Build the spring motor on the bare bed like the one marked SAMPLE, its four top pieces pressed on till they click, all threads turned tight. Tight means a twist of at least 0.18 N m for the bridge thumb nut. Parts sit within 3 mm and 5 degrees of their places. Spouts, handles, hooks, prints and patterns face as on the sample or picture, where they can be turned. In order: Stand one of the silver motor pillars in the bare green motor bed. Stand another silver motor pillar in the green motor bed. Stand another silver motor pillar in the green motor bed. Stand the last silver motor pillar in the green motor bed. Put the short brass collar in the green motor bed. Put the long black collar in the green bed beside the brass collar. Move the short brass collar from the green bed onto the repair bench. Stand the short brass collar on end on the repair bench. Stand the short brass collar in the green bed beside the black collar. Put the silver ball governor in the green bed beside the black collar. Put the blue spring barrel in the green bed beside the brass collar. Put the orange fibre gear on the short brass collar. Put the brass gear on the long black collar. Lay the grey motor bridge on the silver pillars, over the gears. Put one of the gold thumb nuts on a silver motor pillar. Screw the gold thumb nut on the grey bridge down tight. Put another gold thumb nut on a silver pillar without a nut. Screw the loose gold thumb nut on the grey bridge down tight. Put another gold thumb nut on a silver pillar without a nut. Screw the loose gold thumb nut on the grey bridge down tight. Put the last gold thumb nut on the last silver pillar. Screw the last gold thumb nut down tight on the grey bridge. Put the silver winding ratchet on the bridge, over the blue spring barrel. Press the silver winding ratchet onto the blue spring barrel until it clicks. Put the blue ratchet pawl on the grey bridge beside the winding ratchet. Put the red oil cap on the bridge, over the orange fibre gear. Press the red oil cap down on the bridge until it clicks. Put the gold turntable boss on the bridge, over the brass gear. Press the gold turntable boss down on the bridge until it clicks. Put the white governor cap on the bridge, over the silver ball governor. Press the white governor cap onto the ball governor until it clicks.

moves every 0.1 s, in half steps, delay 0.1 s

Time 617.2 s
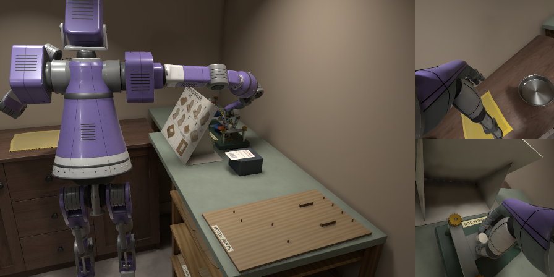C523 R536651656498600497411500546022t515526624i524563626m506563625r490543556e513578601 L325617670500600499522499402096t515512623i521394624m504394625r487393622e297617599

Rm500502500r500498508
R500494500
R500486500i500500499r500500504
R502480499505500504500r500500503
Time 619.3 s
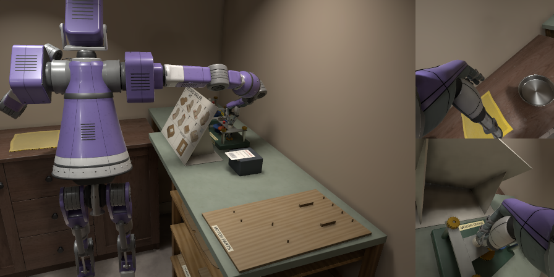C523 R537647655492600504412491546000t515541624i524551626m507551626r490540566e514578599 L325617670500600499522499402096t515512623i521394624m504394625r487393622e297617599

Rt500506498i499497499m500497499r500500497
R500502500t500503499i500498499m500499499r500500497
R500508500r500500497
R498514501r500501498
R498516501
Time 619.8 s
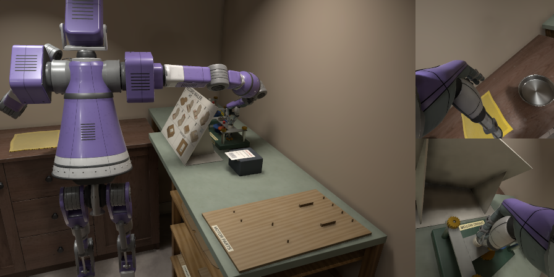C523 R537647655492600504412491546000t515542624i524550625m506550625r490541561e514578600 L325617670500600499522499402096t515512623i521394624m504394625r487393622e297617599

R497518502t501508497i498496498m500496498
R497522502t501513495i498493497m499494497r500501499
R497524502t501514495r500501498
R497526502r500501497
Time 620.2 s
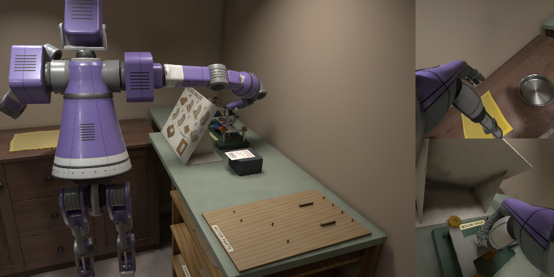C523 R537648655492600505412491546000t515542624i524550625m506549624r490542560e513579601 L324617669500600500521500402096t515512623i521394624m504394625r487393622e297617599

Ri498494498
hold
R496526505
hold
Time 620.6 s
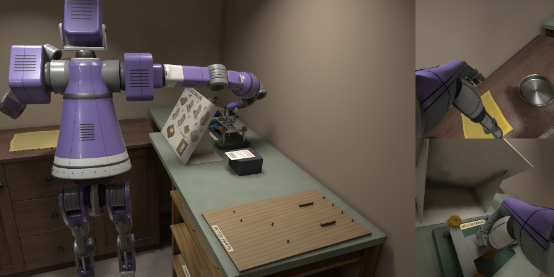C523 R537648655492600505412491547000t515544623i524549625m505549624r490543557e513579601 L324617669500600499521499402096t515512623i521394624m504394625r487393622e297617599

Rr500501499
hold
hold
R496528505
hold
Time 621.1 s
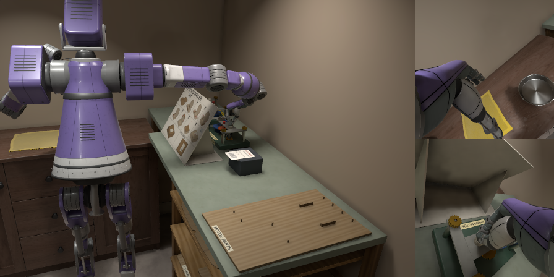C523 R537648655492600504412491547000t515544623i524549625m505549624r490544556e513579601 L324617669500600500522500402096t515512623i521394624m504394625r487393622e297617599

hold
hold
R496530505
hold
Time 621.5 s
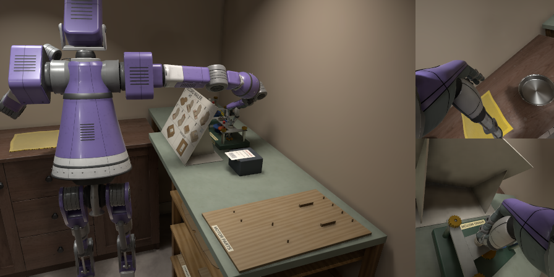C523 R537648655492600505412491547000t515544623i524549625m505549624r490544556e513580601 L324617669500600500522500402096t515512623i521394624m504394625r487393622e297617599

hold
R496528505
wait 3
R496530505
R495532503
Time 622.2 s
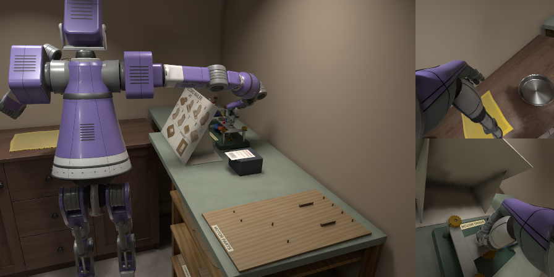C523 R537648655492600505412491547000t515544623i524549625m505549624r490544556e513580601 L324617669500600500522500402096t515512623i521394624m504394625r487393622e297617599

R495534503
hold
hold
hold
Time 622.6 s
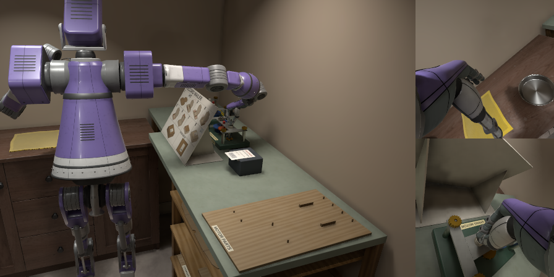C523 R537648655492600505412491547000t515544623i524549625m505549624r490544556e513580601 L324617669500600500522500402096t515512623i521394624m504394625r487393622e297617599

R499516503
R501500502
R500494507498498501500
R497492511498500501500
hold
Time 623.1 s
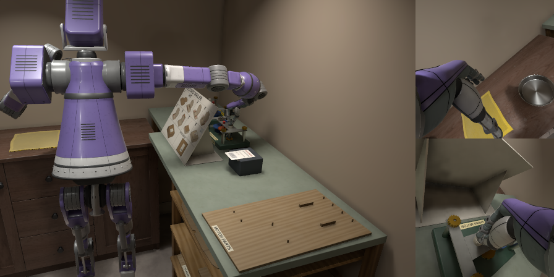C523 R537648656492600504412491546000t515544623i524550625m505549624r490544556e513579600 L325617670500600500522500402096t515512623i521394624m504394625r487393622e297617599

hold
hold
hold
hold
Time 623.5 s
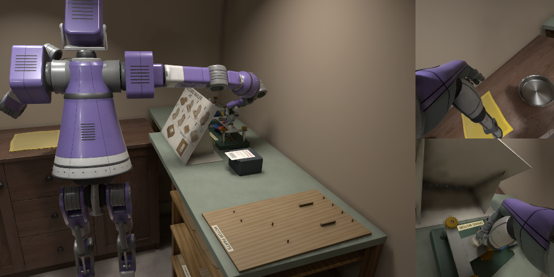C523 R537647656492600503412491546000t515544623i524550625m505549624r490544556e513579601 L324617670500600500522500402096t515512623i521394624m504394625r487393622e297617599

R501502497496500490500t502511496
R501500494495500484500t501504498i499500499m501500499r500499502
R500498496497500488500t500491500i501511501m501511501r500497506
Rt499483500i501515500m501518501r500499507
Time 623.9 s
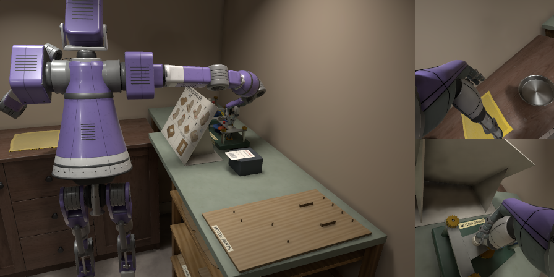C523 R537647656497600501411497546000t515544624i524550625m505549624r490543556e514578598 L325617670500600500522500402096t515512623i521394624m504394625r487393622e297617599

Rt500483501i501515500r500498507
Ri499510500r500499505
hold
Rm500501500
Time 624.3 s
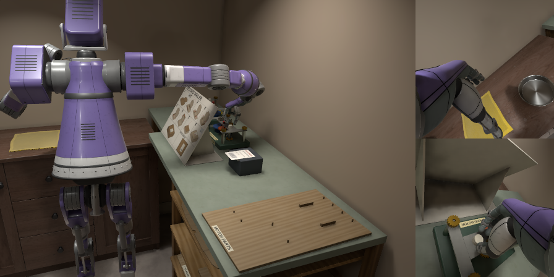C523 R537647656499600501411499546024t515527624i525566625m506567625r490540565e515577596 L325617670500600500522500402096t515512623i521394624m504394625r487393622e297617599

R500504500
R500510500
R500518500497500499500
R499522498
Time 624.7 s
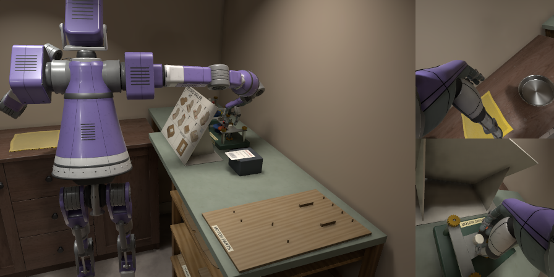C523 R537648656499600501411499546027t515526624i524568626m506568625r490540566e515577597 L325617670500600500522500402096t515512623i521394624m504394625r487393622e297617599

R499520498
R501514497
hold
hold
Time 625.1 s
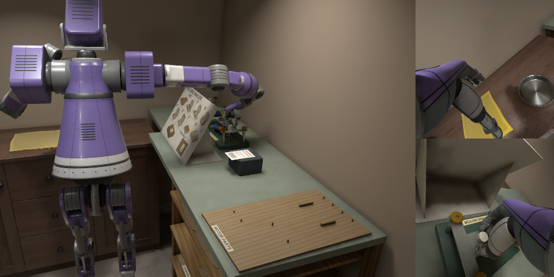C523 R537651655499600500411499546027t515526624i524568626m506568625r490540566e514578599 L325617670500600500522500402096t515512623i521394624m504394625r487393622e297617599

Rt500502500i500497500m500497500
Rt500505500i500495500m500495500
Ri500494500
Rt500504500i500494500m500495500
R500500500t500503501i500499500m500501500
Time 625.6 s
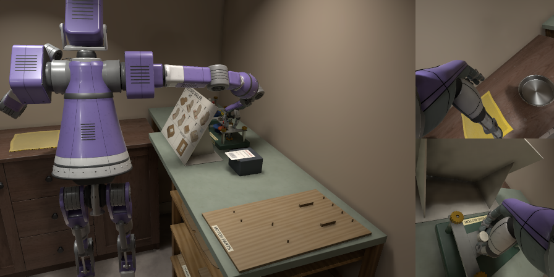C523 R537651655499600500411499546019t515530624i524564626m506564625r490540566e514579599 L325617670500600499522500402096t515512623i521394624m504394625r487393622e297617599

Rt500503500
Rt499500500i500496499m500498499
Rt500505498i499493498m500494498r500500499
Rt501510496i499490497m500492497r500500497
Rt501513495i498490497m499492497
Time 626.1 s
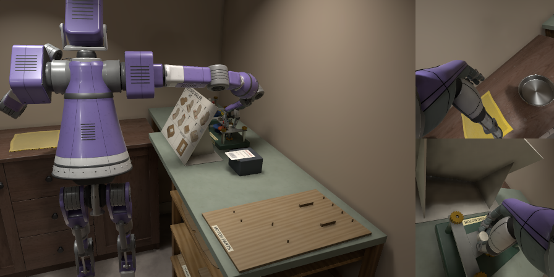C523 R537651655499600500411499546016t515532624i524563626m506563625r490540566e514578599 L325617670500600499522499402096t515512623i521394624m504394625r487393622e297617599

Rt501513496r500500497
R502498499r500500497
R502496499t501512497
Rr500500497
R502496499
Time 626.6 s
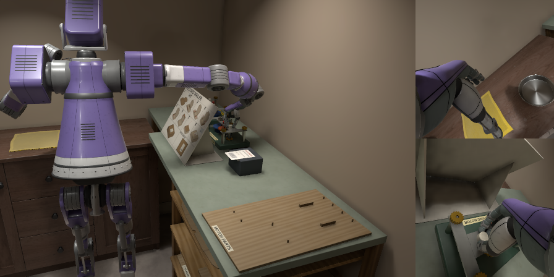C523 R537651655499600500411499546014t515533624i524562626m506562625r490540561e514578599 L325617670500600499522499402096t515512623i521394624m504394625r487393622e297617599

Rr500501497
hold
hold
R500500500t501511496r500501498
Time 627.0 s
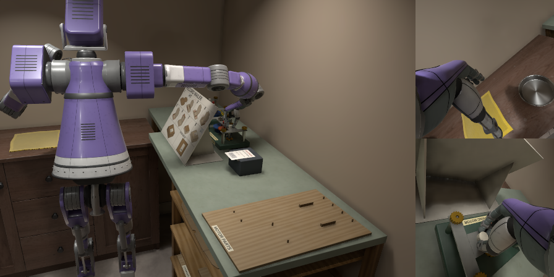C523 R537651655499600500411499546014t515533624i524562626m506562625r490541558e514578599 L325617670500600499522499402096t515512623i521394624m504394625r487393622e297617599

hold
hold
hold
R500500500
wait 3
Rt501508498i499494498m500496499r500501500
Rt500502500i500498500m500499500r500501500
Rt500499500i500501500m500501500r500499500
Rt500499500i500501500m500501500r500499500
Rt500498500i500502500m500502500
Rt500498500i500502500m500502500
Rt500497500i500503500m500503500
Rt500498500
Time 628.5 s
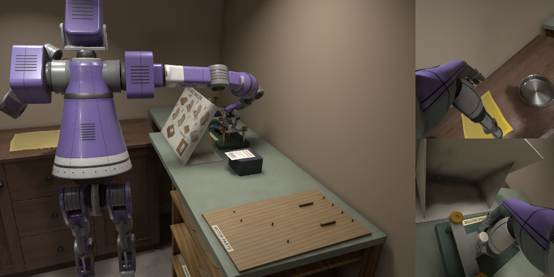C523 R537651655499600500411499546020t514529624i524565626m506565625r490542556e514578598 L325617670500600499522499402096t515512623i521394624m504394625r487393622e297617599

Ri500503500r500499504
Rt500499500r500499505
R500494500i499501499r500499508
R502476499m501501500
R504452495500504500500t501496501i500502500m501503500r500500504
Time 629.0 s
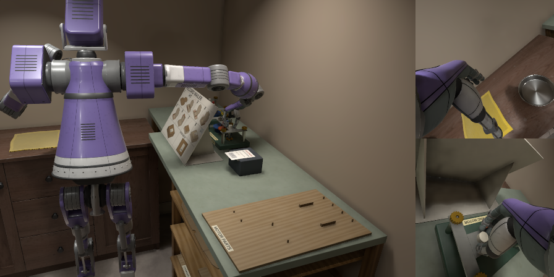C523 R537651655499600500411499546024t514528624i524568626m506567625r490541560e514578598 L325617670500600499522499402096t515512623i521394624m504394625r487393622e297617599

R514430480500514500500t501491500i500508500m501508500r500500502
R526420458500528500500t501487500i500511500m500512500
R540418435500542500500t500490500i500509500
R545422423500550500500
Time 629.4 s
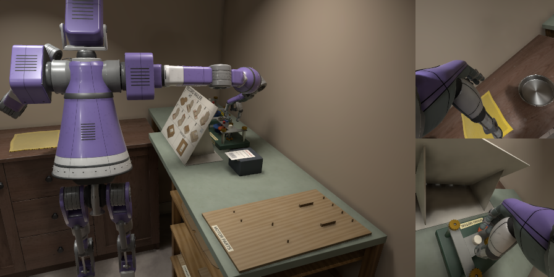C523 R539641653499600500414500552035t515522624i524572625m507572625r490540565e517574588 L325617670500600499522499402096t515512623i521394624m504394625r487393622e297617599

R543430424500550500500
R537438435500544500500
R527456455500530500500
R518472472500520500500
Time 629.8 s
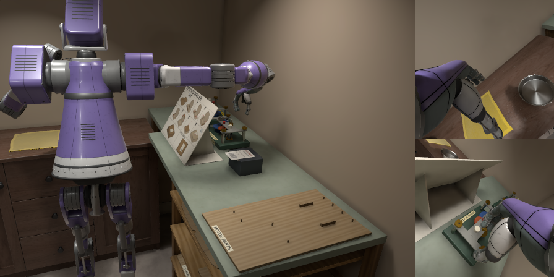C523 R547625638500600500436500577050t515514625i524579626m506579626r490540566e517569567 L325617670500600499521499402096t515512623i521394624m504394625r487393622e297617599

R510488489
hold
R500500500500500500500
hold
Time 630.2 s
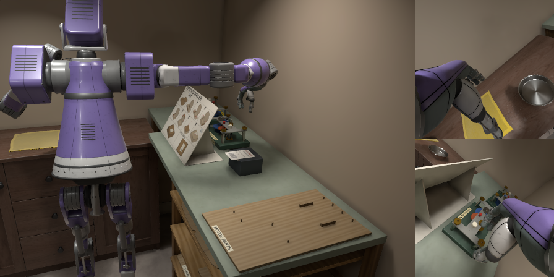C523 R551620633500600500446500584050t515514625i524579626m506580625r490540566e516567563 L325617670500600499522499402096t515512623i521394624m504394625r487393622e297617599

hold
hold
hold
hold
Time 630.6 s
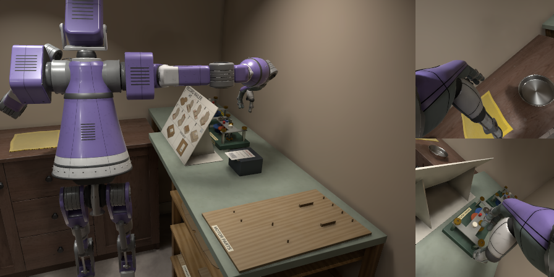C523 R551620633500600500447500585050t515514625i524579626m506580625r490540566e516567562 L325617670500600499522499402096t515512623i521394624m504394625r487393622e297617599

hold
hold
hold
hold
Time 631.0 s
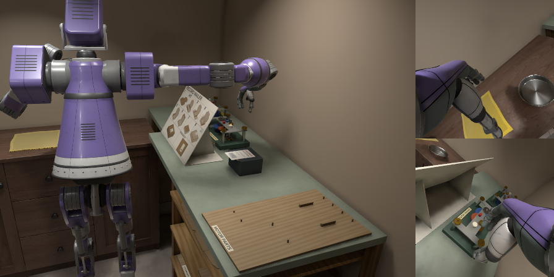C523 R551620633500600500447500585050t515514625i524579626m506580625r490540566e516567562 L325617670500600499522499402096t515512623i521394624m504394625r487393622e297617599

hold
hold
hold
hold
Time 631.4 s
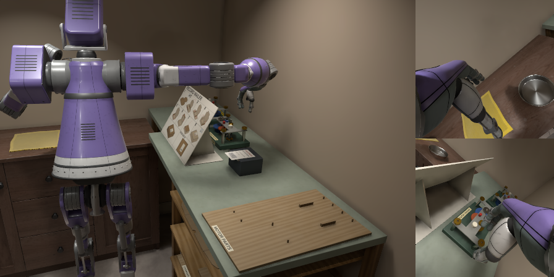C523 R551620633500600500447500585050t515514625i524579626m506580625r490540566e516567562 L325617670500600499522499402096t515512623i521394624m504394625r487393622e297617599

done
